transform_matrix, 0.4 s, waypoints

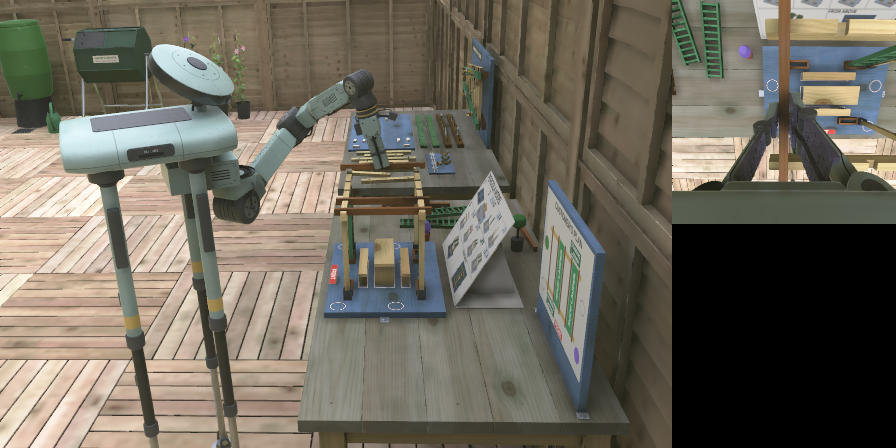R 655 -132 325, 23 -10 -97, -41 -91 0, 12. Base. Camera -155 -1930 962, 31 86 -39, 93 -36 -4
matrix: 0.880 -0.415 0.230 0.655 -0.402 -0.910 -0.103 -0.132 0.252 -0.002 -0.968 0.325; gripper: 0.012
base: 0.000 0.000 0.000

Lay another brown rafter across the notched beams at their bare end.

matrix: 0.881 -0.413 0.229 0.655 -0.400 -0.911 -0.105 -0.133 0.252 0.001 -0.968 0.324; gripper: 0.000
